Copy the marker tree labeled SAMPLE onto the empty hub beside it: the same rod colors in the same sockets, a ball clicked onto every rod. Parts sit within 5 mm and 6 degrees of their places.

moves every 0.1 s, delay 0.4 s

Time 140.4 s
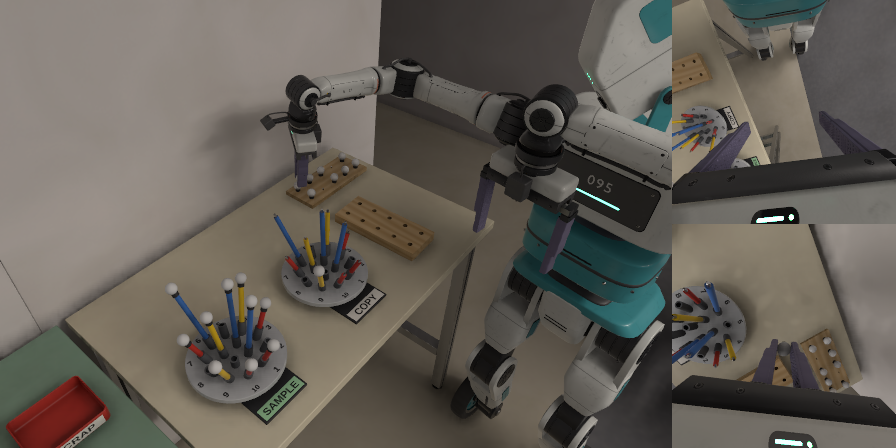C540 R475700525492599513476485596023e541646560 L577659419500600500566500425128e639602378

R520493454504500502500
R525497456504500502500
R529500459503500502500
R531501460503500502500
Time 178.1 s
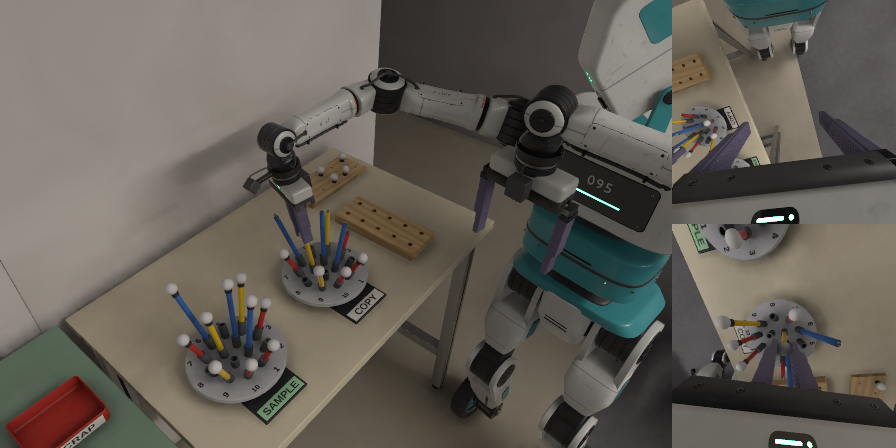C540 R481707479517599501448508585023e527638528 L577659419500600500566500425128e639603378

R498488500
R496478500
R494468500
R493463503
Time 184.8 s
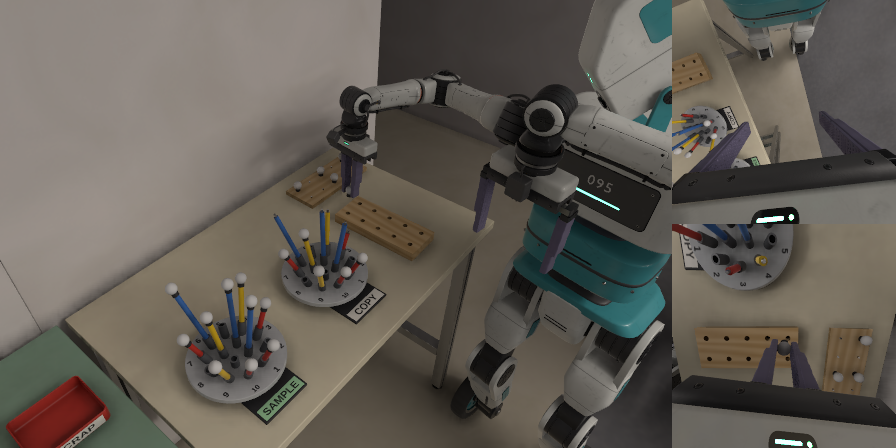C540 R508718534495600494431501572023e571664582 L577659419500600500566500425128e639602378

R500499466
R497507479498498502500
R497507490
R499503497
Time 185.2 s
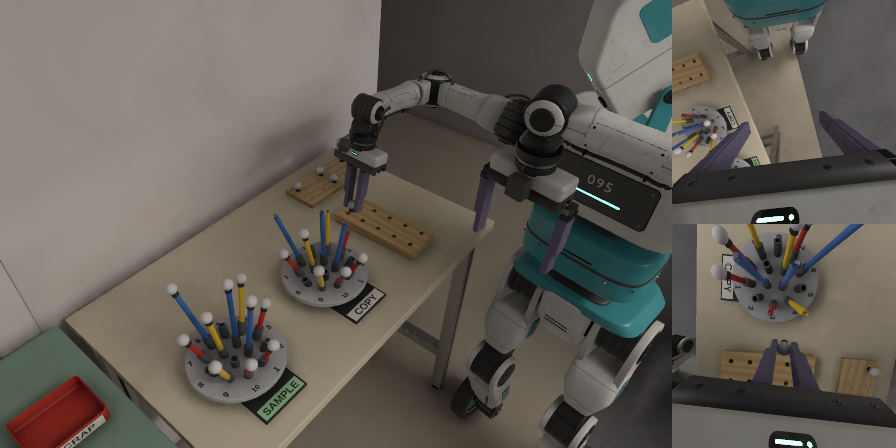C540 R509712512488598486425500567023e563662579 L577659419500600500566500425128e639602378

hold
hold
R498503498
R496505497
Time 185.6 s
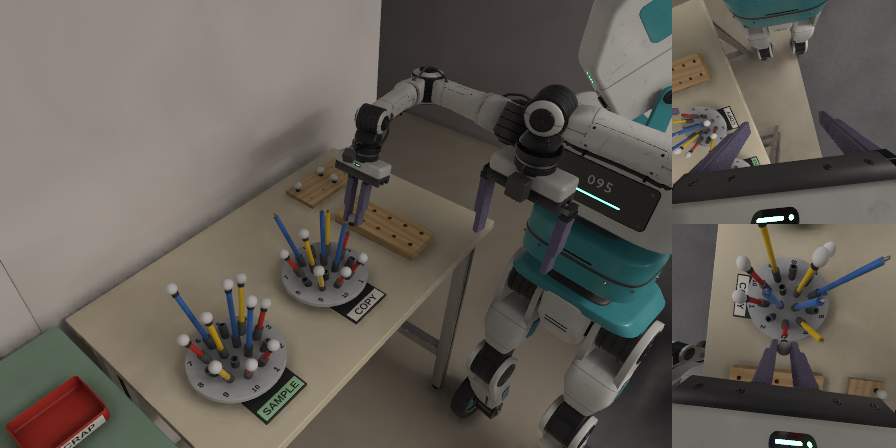C540 R509714501485597482423500564023e559658576 L577659419500600500566500425128e639602378

R497505497
R498505497
R498505498
R498505499
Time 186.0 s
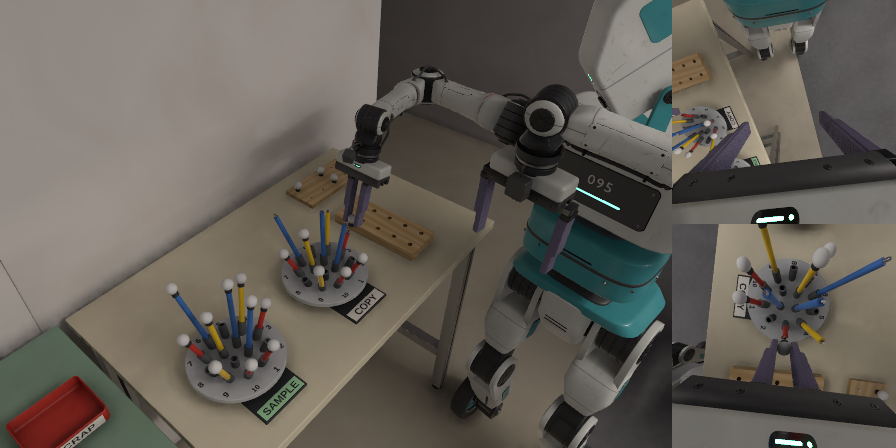C540 R509714501485597482423500564023e558658576 L577659419500600500566500425128e639602378

R499503499
hold
hold
R499503499
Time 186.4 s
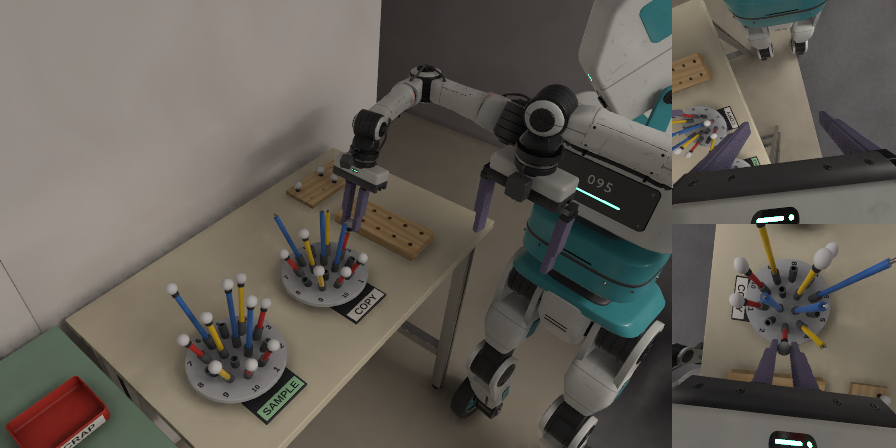C540 R507716500485597482423500564023e557657575 L577659419500600500566500425128e639602378

R498506498
R498508497
R497510497
R497510498
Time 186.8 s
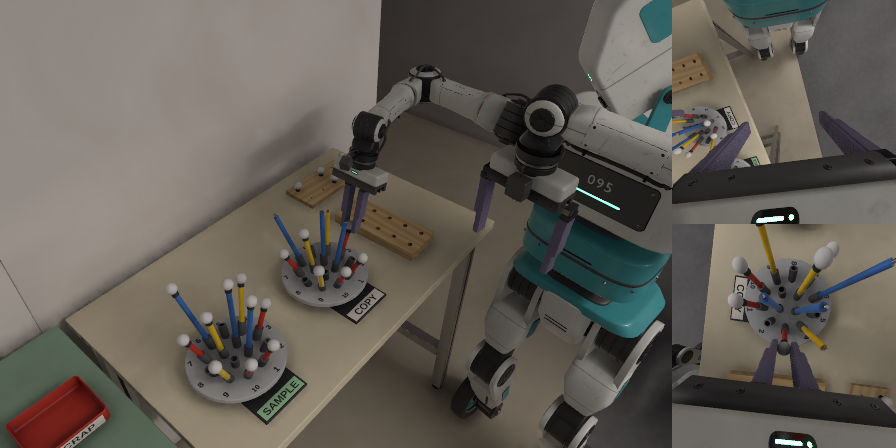C540 R507717499485597482423500564023e557657575 L577659419500600500566500425128e639602378

hold
hold
R500505500
R501502502500500499519
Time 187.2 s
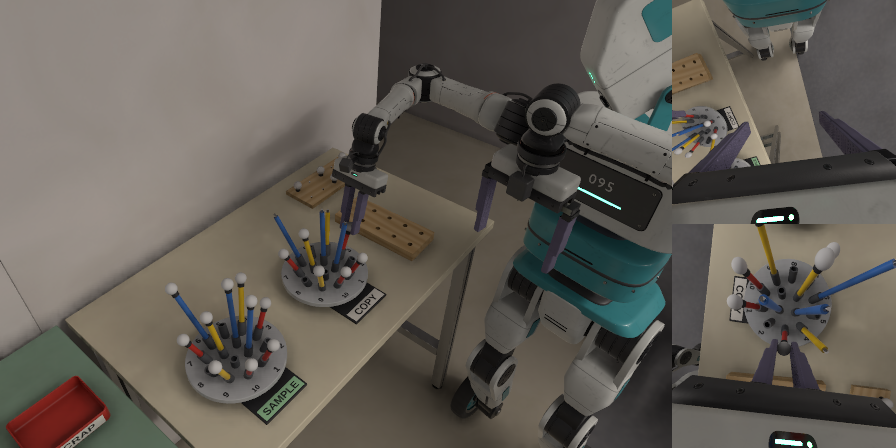C540 R507718499484597482423499564023e556656575 L577659420500600500566500425128e639602378

R500501502
hold
hold
hold
hold
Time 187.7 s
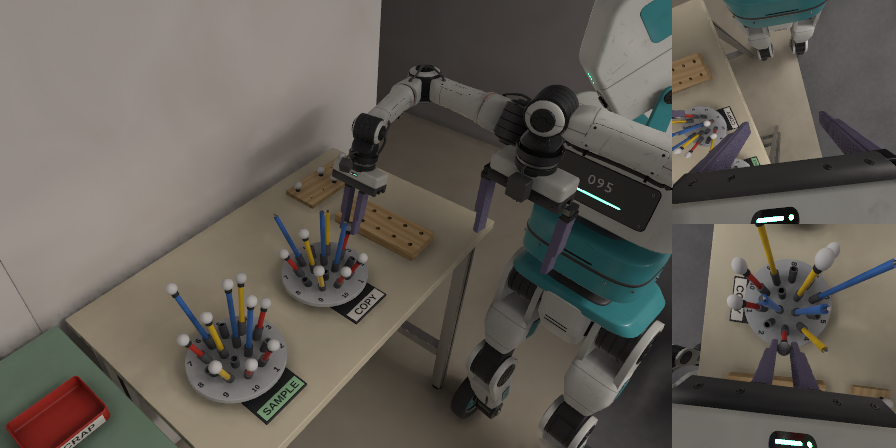C540 R507718499485597482423500564023e556657575 L577659419500600500566500425128e639602378

R501498500
R503490503
R506482507
R507476513500499500500e510512505
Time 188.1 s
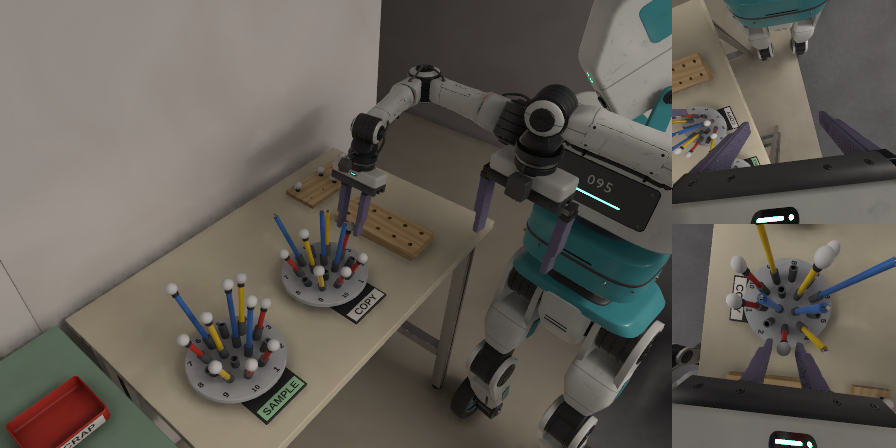C540 R507718499485597482423500564042e557657575 L577659419500600500566500425128e639602378

R506477521501496500500e512512506
R501490533502491499500e516510508
R496504544504486498500e519512509
R492510548504483499500e519510508
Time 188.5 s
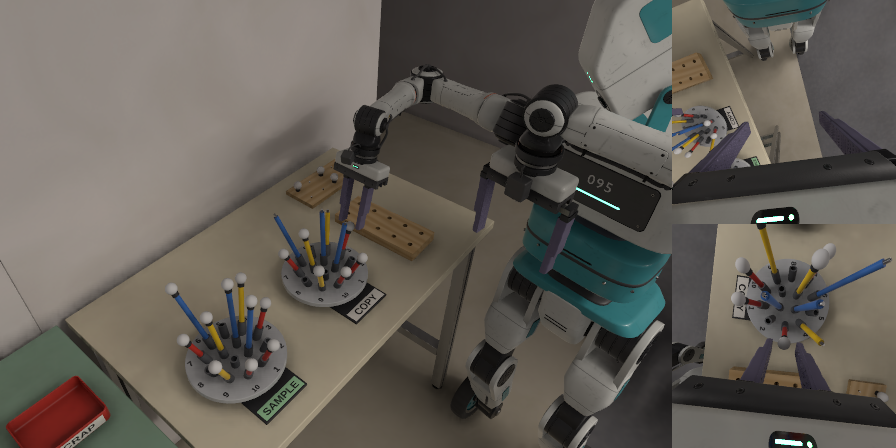C540 R509713501485597482423500564042e558657576 L577659419500600500566500425128e639602378

R492513548505483499500e516508506
R492513549505483499500e514506505
R492512549505483499500e511503504
R492512549505483499500e508502503
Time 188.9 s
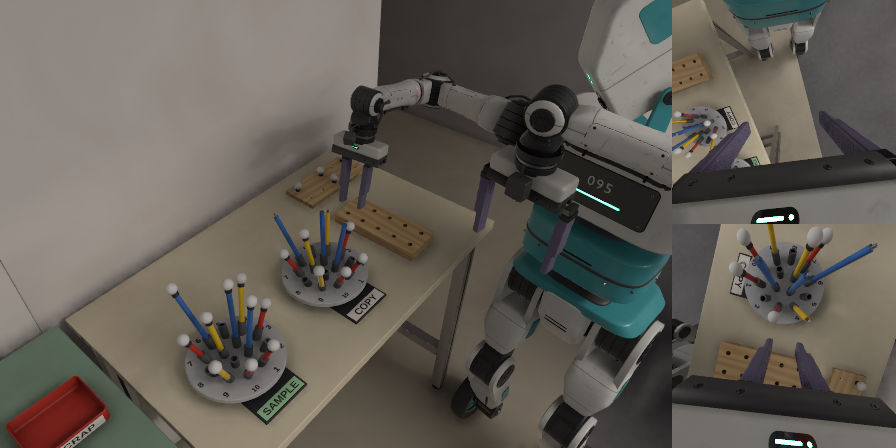C540 R508710517489598483414499551042e565663580 L577659419500600500566500425128e639603378

R492512549505483499500
R491512549505483500500
R491512549505483500500
R491512549505483500500e499498500
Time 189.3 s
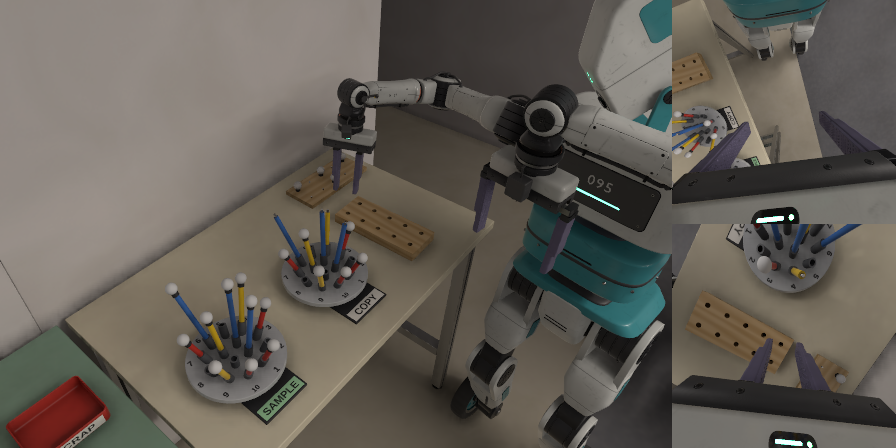C540 R504716541495599488403498524042e573666582 L577659419500600500566500425128e639602378

R491512548505483499500e497499499
R491512547505484499500e495495499
R492512543505485500500e495495499
R494514530504490500500e498497499
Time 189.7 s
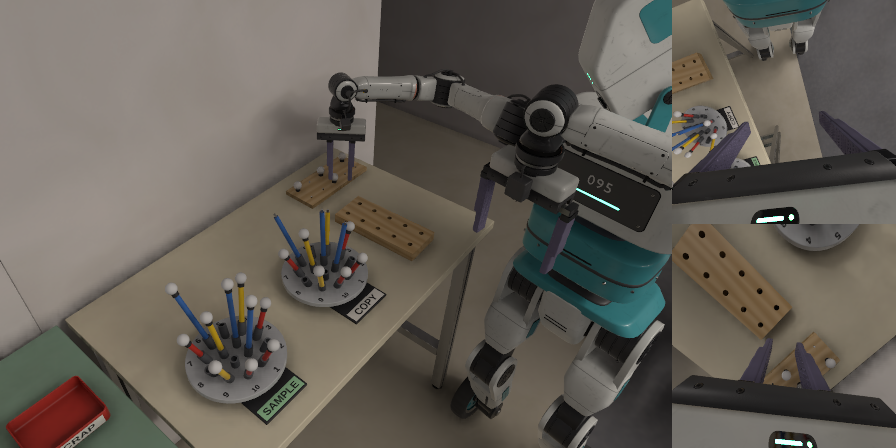C540 R501721560498600493400498501042e574665583 L577659419500600500566500425128e639602378

R497516516503495500500e498500499
R498511506
R499504501501499501500
hold
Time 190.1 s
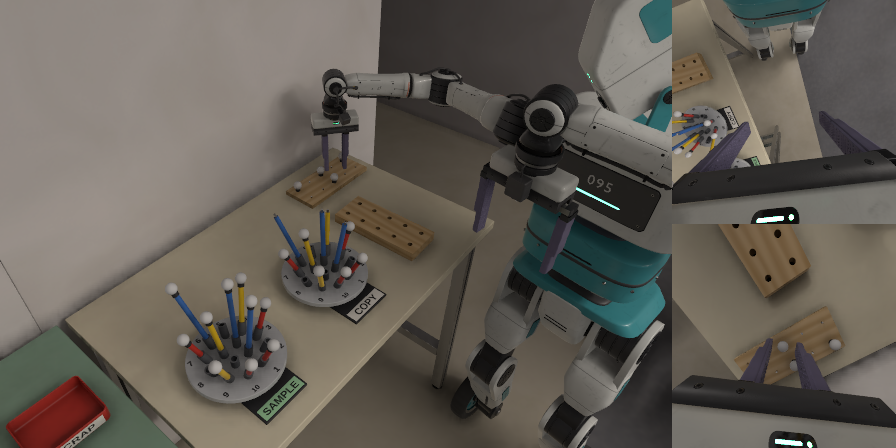C540 R497727580500600499403500478042e572663583 L577659419500600500566500425128e639602378

hold
R500509499
R500519499
R500522500
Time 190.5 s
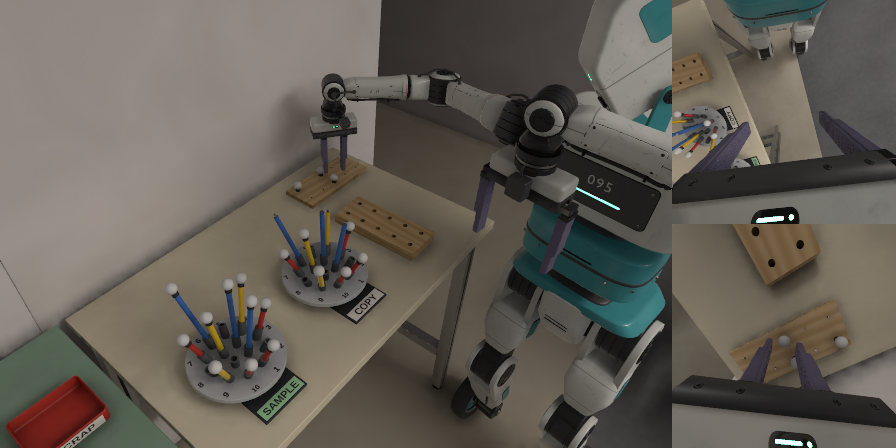C540 R496730582500600500403500475042e572664583 L577659419500600500566500425128e639602378

R500519500
R500512500
hold
hold
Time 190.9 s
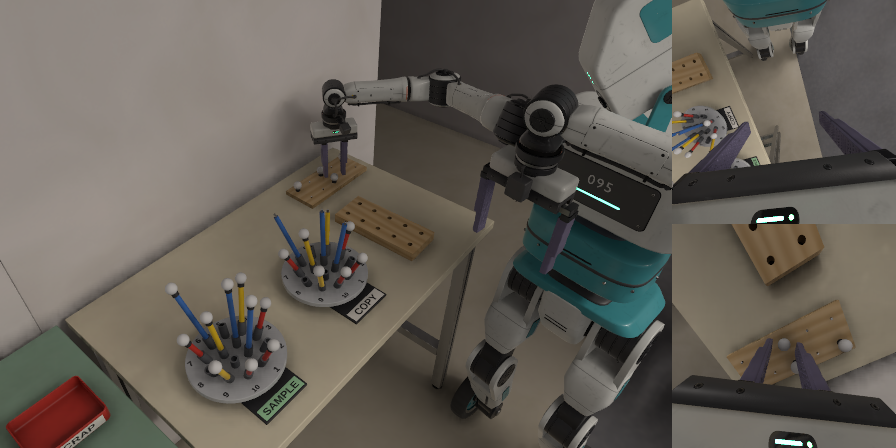C540 R496735581500600500403500475042e572664583 L577659419500600500566500425128e639602378

R500499500499500500460
R500500500499500500460
R500500500500500500460
hold
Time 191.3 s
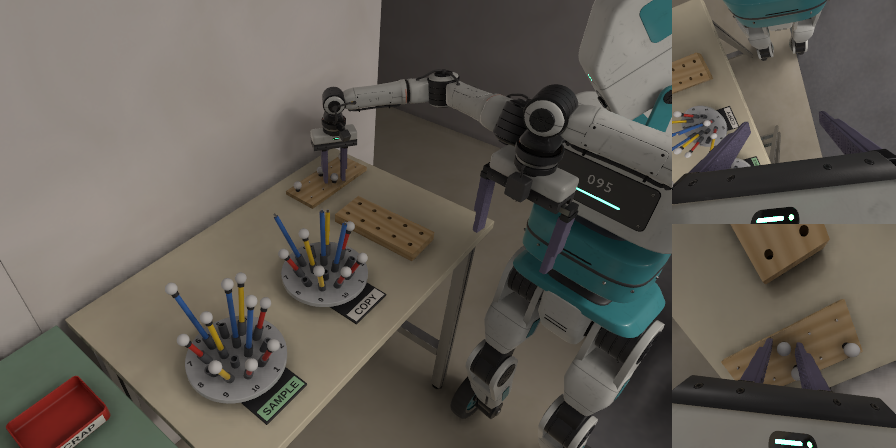C540 R496739581500600500403500475042e571664582 L577659419500600500566500425128e639602378

R500500500500500500467
hold
hold
hold
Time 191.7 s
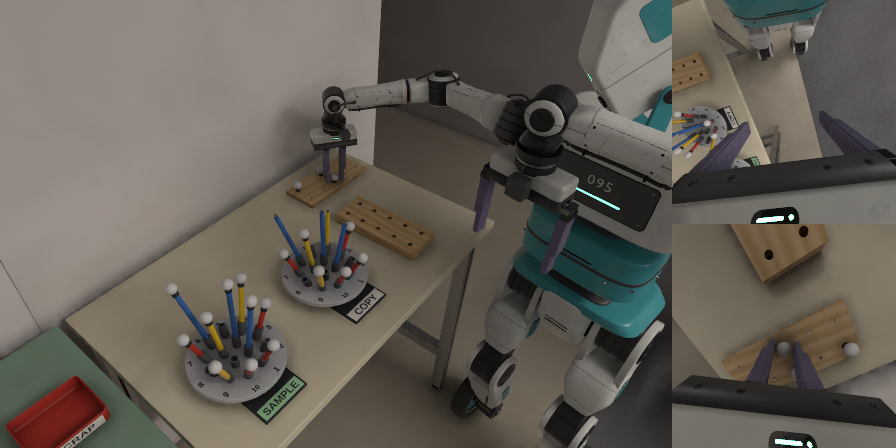C540 R496739582500600500403500475024e571664582 L577659419500600500566500425128e639602378

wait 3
R500488500e500503500
R500475497
R499465487498500500500
R499462476495500500500
R498468462493500500500e494499498
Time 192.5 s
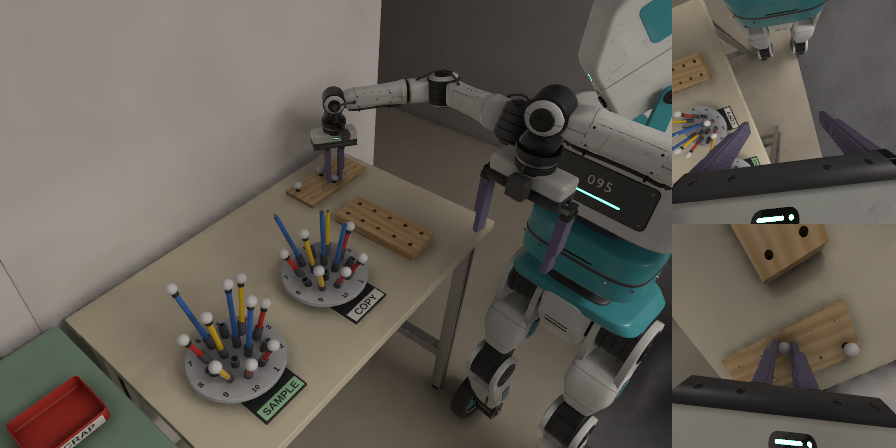C540 R497739582500600500403500475023e571664582 L577659419500600500566500425128e639602378

R497476451491500500500e492503496
R496480447489500500500
R497482446489500500500
R497482446489500501500
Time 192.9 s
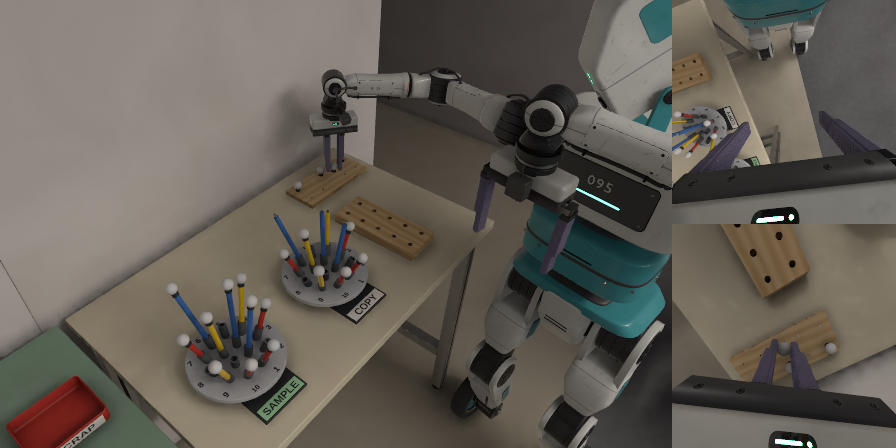C540 R496722571499600493403497476023e571663582 L577659419500600500566500425128e639603378

R497481446489500501500
R497481446488500500500e489501494
R497482447488500500500
R496482448489500501500
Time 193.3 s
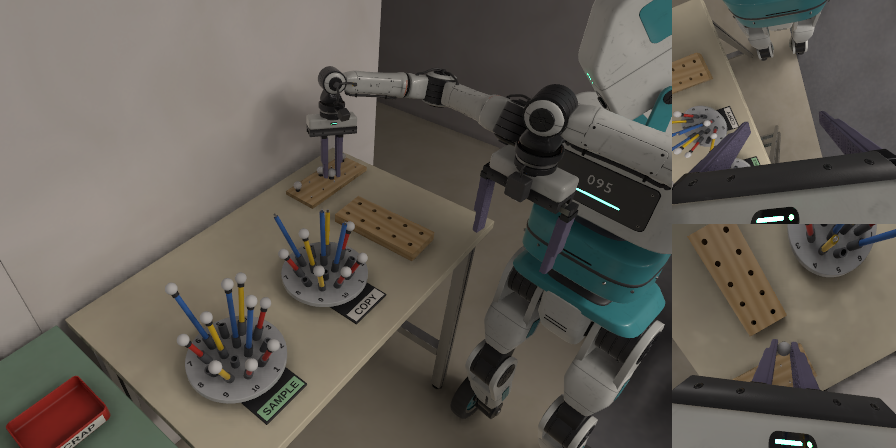C540 R495715551499598480403494476023e568663581 L577659419500600500566500425128e639602378

R497484451490500501500
R498494462493500501500
R499504476496500501500
R500506489497500500500
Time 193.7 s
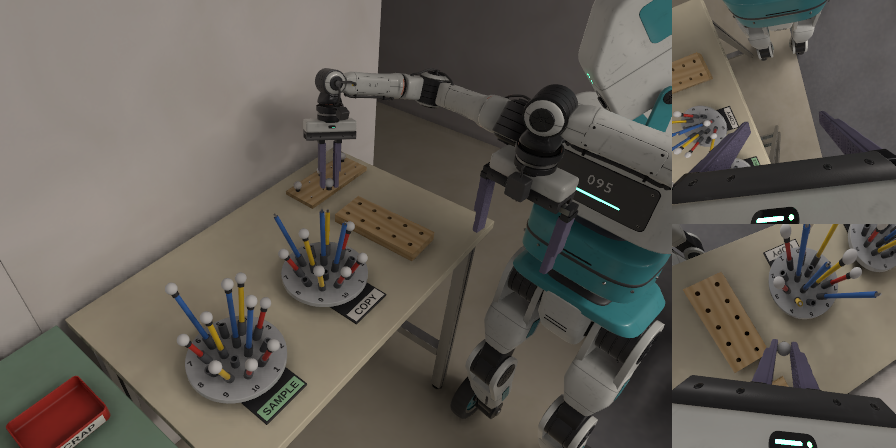C540 R494707528498593465403489478023e564662579 L577659419500600500566500425128e639602378

R500502497
hold
hold
R501500495
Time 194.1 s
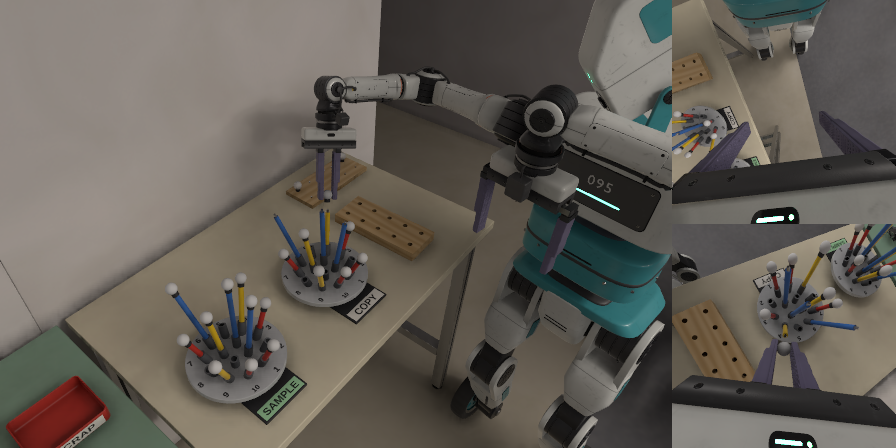C540 R493705513497590457403486479023e560660577 L577659419500600500566500425128e639602378

R502500490
R502502491501500500500
R500504495
R500504498
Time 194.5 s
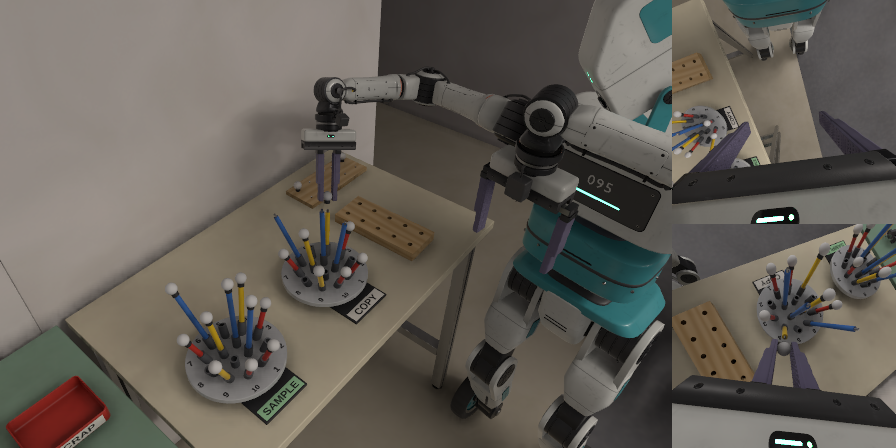C540 R493705513497590456403486479023e560660577 L577659419500600500566500425128e639602378

R500504499
R500505498
R500504498
R500502499
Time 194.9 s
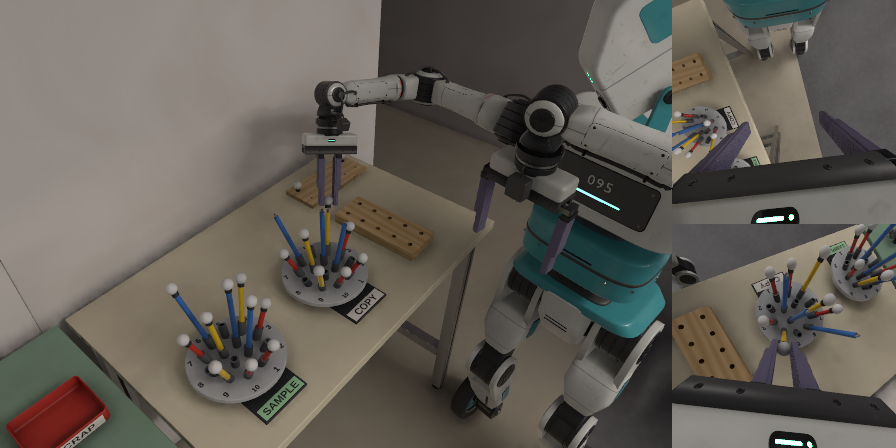C540 R493706509497590457403487479023e559659577 L577659419500600500566500425128e639602378

hold
hold
R499504498
R499507497
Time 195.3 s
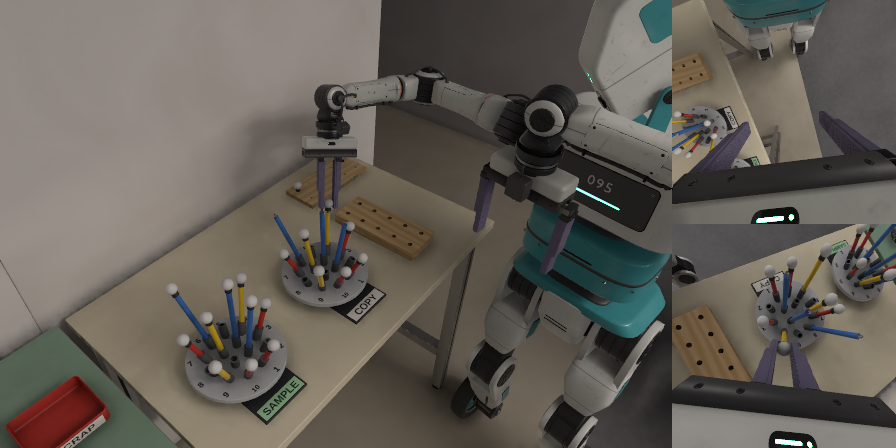C540 R494708509497590457403487479023e559659576 L577659419500600500566500425128e639602378

R500508496
R500510496
R500511496
hold
R501510498
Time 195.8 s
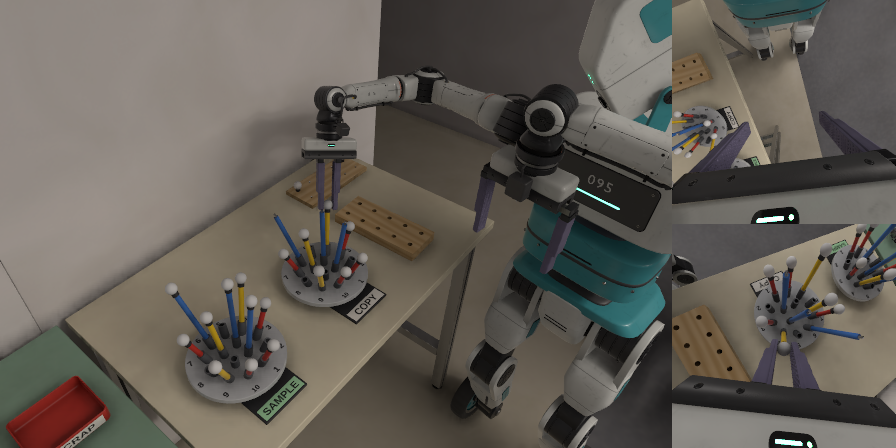C540 R493709508497590456403486479023e559659576 L577659419500600500566500425128e639602378

hold
hold
R501506500
R502502502501499499519
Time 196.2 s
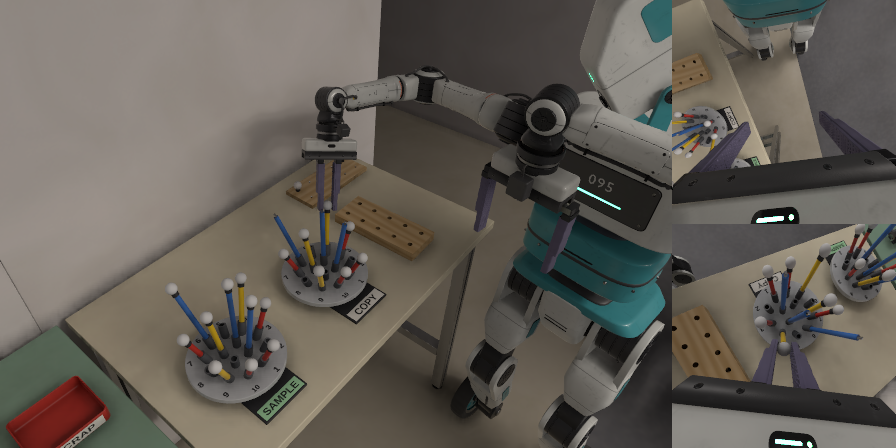C540 R493709508496590456403485479023e559659576 L577659420500600500566500425128e639602378

hold
R501501500
hold
R500500500500500499500
hold
R500498501
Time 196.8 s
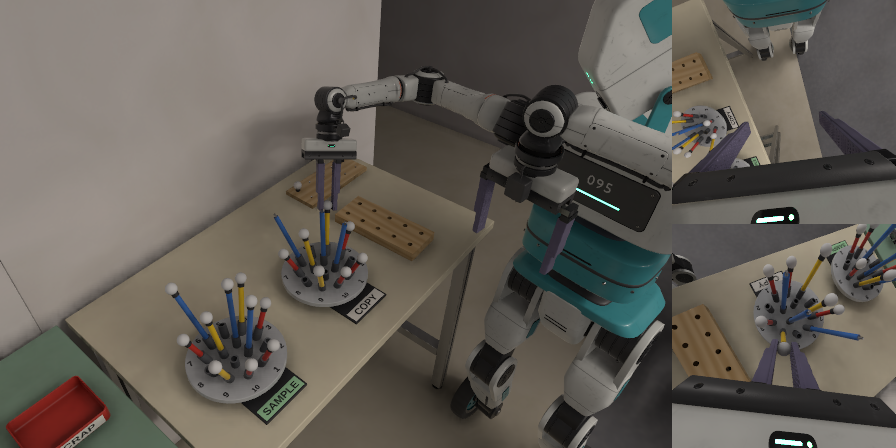C540 R493709508496590456403486478026e559659576 L577659419500600500566500425128e639602378

R500490505e501505500
R501481510
R501476518501500500500
R502479526503499501500
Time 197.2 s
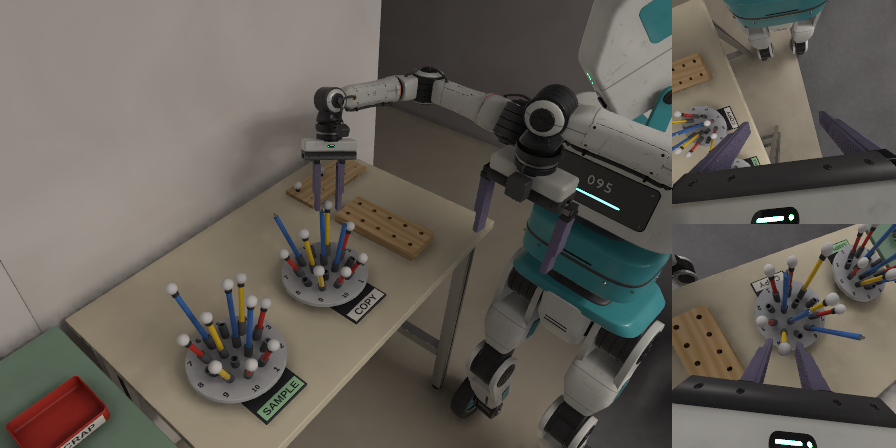C540 R493709508497590456403487478042e559659576 L577659419500600500566500425128e639602378

R504493538506497501500
R505508548509496501500
R505515553510496502500e513509506
R505516553510495502500e514509506
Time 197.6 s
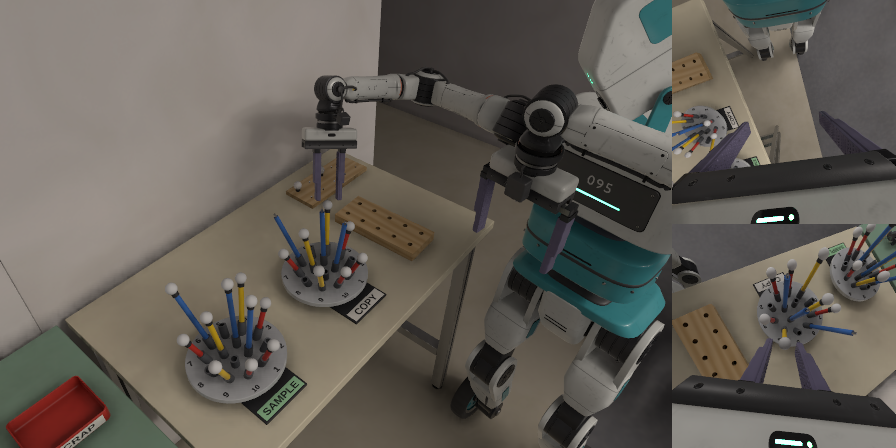C540 R494702513497590457403487478042e559660577 L577659419500600500566500425128e639603378

R505516552511495502500e514506506
R505517553511496501500e515500507
R505516553511496501500e516495508
R505516553511495502500e515497507
